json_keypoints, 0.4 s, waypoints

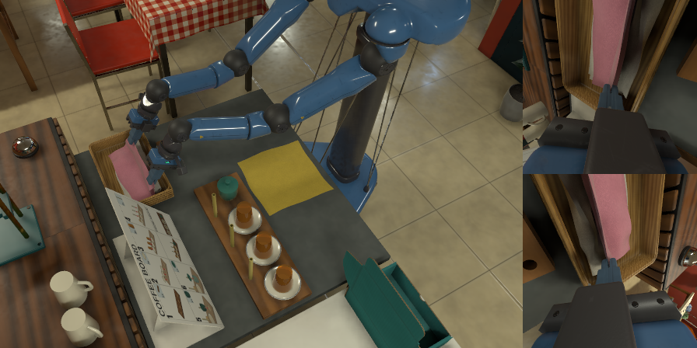R 816 -122 857, 55 0 -83, 83 0 55, 2. L 816 74 857, 55 0 -83, -83 0 -55, 2. Base. Camera 949 1028 2130, -30 -51 -81, -88 47 3
{"right": {"points": [750.0, -122.0, 957.3, 807.1, -121.6, 851.1, 825.5, -121.5, 863.3]}, "left": {"points": [749.5, 74.0, 957.7, 806.3, 73.9, 851.4, 824.7, 73.9, 863.5]}, "base": [0.0, 0.0, 0.000]}

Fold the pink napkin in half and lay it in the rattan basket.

{"right": {"points": [748.0, -121.7, 955.6, 798.8, -121.3, 845.4, 828.9, -121.2, 865.2]}, "left": {"points": [747.8, 74.3, 956.3, 798.5, 74.0, 846.1, 828.6, 74.2, 865.8]}, "base": [0.0, 0.3, 0.000]}
